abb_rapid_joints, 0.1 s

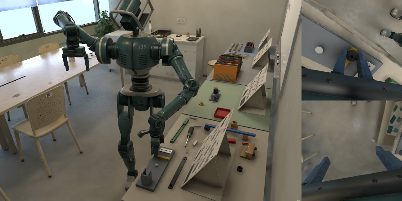R joints -20 138 36 107 -45 84 -142, 388 -253 485, 0 0 -100, 0 100 0, 110. L joints 58 31 -81 70 -112 73 -45, 516 196 49, 0 -2 -100, -100 -9 0, 25. Torso joints 496. Base. Camera 1548 381 925, -87 -17 -46, -18 98 -3
T_ROB_R: MoveAbsJ [-19.7,137.9,36.5,106.8,-45.3,84.1,-141.7], vmax, fine, tool0;
T_ROB_R: g_MoveTo 110.0;
T_ROB_L: MoveAbsJ [58.5,30.9,-81.4,70.0,-112.2,72.9,-44.6], vmax, fine, tool0;
T_ROB_L: g_MoveTo 24.8;
Set_torso [495.7];
Set_base [0.0,0.0,0.0];

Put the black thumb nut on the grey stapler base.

T_ROB_R: MoveAbsJ [-20.0,138.2,36.5,106.4,-45.2,84.1,-141.9], vmax, fine, tool0;
T_ROB_L: MoveAbsJ [58.5,30.0,-81.6,68.4,-112.4,72.5,-45.1], vmax, fine, tool0;
T_ROB_L: g_MoveTo 15.9;
Set_base [0.1,-0.2,0.0];
